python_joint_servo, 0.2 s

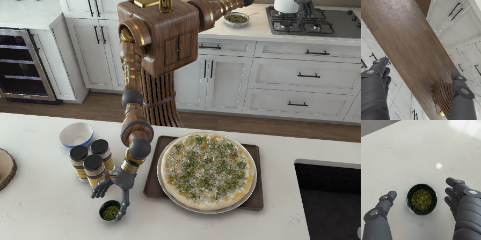R joints 63 30 39 -25 -78 146, 692 -729 85, 11 -71 -69, -99 -16 0, 106, tips 0 -63 146, 23 61 147, 0 61 147, -23 61 147. L joints 33 92 78 -89 100 -93, 456 692 294, 40 -3 -92, 13 -99 9, 126, tips 0 76 145, 23 -74 147, 0 -74 147, -23 -74 147. Torso joints 704. Camera 1245 -830 979, -57 44 -69, 61 79 -1
right.servo_j([1.101, 0.529, 0.679, -0.429, -1.366, 2.548])
right.gripper.move(0.106)
right.move_thumb(0.000, -0.063, 0.146)
right.move_index(0.023, 0.061, 0.147)
right.move_middle(0.000, 0.061, 0.147)
right.move_ring(-0.023, 0.061, 0.147)
left.servo_j([0.576, 1.600, 1.355, -1.550, 1.747, -1.626])
left.gripper.move(0.126)
left.move_thumb(0.000, 0.076, 0.145)
left.move_index(0.023, -0.074, 0.147)
left.move_middle(0.000, -0.074, 0.147)
left.move_ring(-0.023, -0.074, 0.147)
torso.move(0.704)

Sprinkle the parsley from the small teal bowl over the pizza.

right.servo_j([1.096, 0.531, 0.621, -0.413, -1.315, 2.562])
right.gripper.move(0.104)
right.move_thumb(0.000, -0.062, 0.144)
right.move_index(0.023, 0.059, 0.147)
right.move_middle(0.000, 0.059, 0.147)
right.move_ring(-0.023, 0.059, 0.147)
left.servo_j([0.577, 1.599, 1.356, -1.551, 1.747, -1.625])
